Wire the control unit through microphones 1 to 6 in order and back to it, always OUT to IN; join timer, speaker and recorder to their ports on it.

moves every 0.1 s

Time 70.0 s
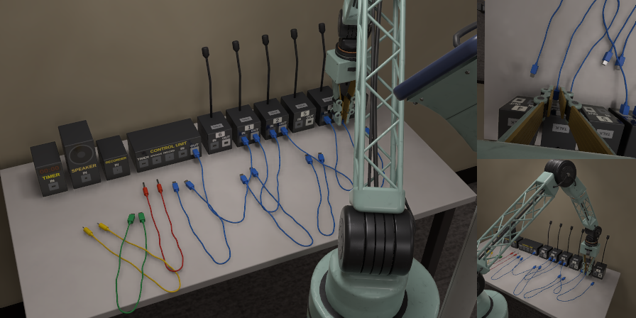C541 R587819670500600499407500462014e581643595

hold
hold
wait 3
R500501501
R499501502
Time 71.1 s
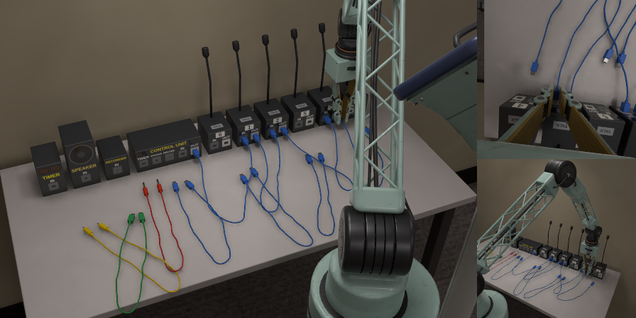C541 R586819671500600500407500462014e581644596

R498501505
R498501505
R498501505501500500500
R498501506
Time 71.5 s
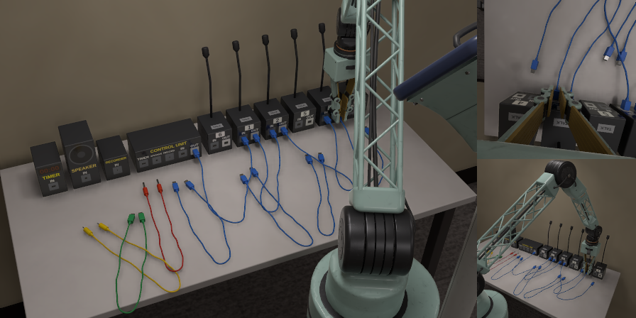C541 R585819673500600500407500462014e581644596

R498501506
R498501506501500501500
R498501506
hold
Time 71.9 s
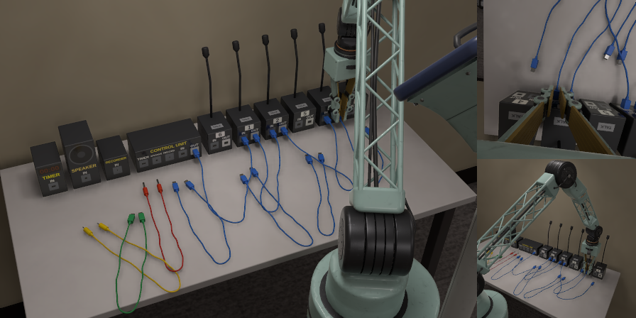C541 R585819674499600500408499462014e581645597

hold
R499501503
R500500500501500501500
R501500499
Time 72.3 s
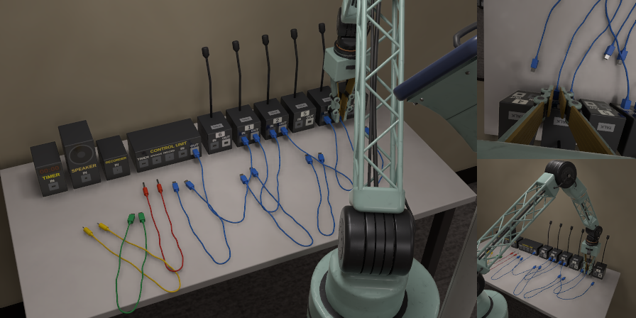C541 R585819674499600501408500462014e581644596

hold
hold
R500500500499500500516
hold
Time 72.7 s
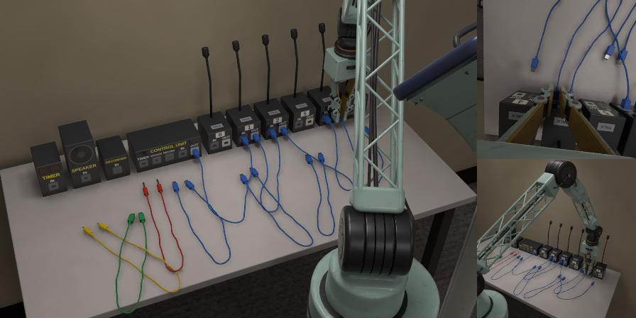C541 R585819674499600501408499462015e581644597

hold
hold
R500500500
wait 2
R501492498
